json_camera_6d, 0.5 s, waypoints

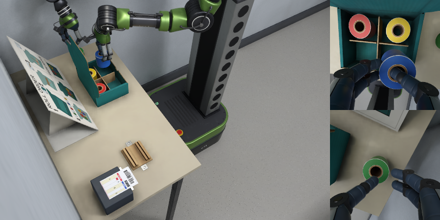R -430 -314 1472, -9 63 77, -89 -40 22, 21, tips 0 -19 145, 12 19 146, -12 18 147. L -265 -233 1377, -6 68 73, -55 -63 55, 10, tips 0 14 145, 12 -13 146, -12 -13 147. Base. Camera 1152, 6 -57 -82
{"right": {"position": [-0.430, -0.314, 1.472], "rotation": [-0.448, 0.661, -0.602, -0.889, -0.400, 0.223], "gripper": 0.021, "thumb": [0.000, -0.019, 0.145], "index": [0.012, 0.019, 0.146], "middle": [-0.012, 0.018, 0.147]}, "left": {"position": [-0.265, -0.233, 1.377], "rotation": [-0.834, 0.364, -0.414, -0.548, -0.632, 0.548], "gripper": 0.010, "thumb": [0.000, 0.014, 0.145], "index": [0.012, -0.013, 0.146], "middle": [-0.012, -0.013, 0.147]}, "base": [0.000, 0.000, 0.000]}

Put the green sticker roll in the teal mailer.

{"right": {"position": [-0.430, -0.312, 1.474], "rotation": [-0.444, 0.664, -0.601, -0.891, -0.399, 0.217], "gripper": 0.020, "thumb": [0.000, -0.019, 0.145], "index": [0.012, 0.019, 0.146], "middle": [-0.012, 0.017, 0.147]}, "left": {"position": [-0.269, -0.210, 1.410], "rotation": [-0.834, 0.364, -0.414, -0.548, -0.633, 0.548], "gripper": 0.000, "thumb": [0.000, -0.001, 0.139], "index": [0.012, 0.000, 0.141], "middle": [-0.012, 0.000, 0.141]}, "base": [0.000, 0.000, 0.000]}
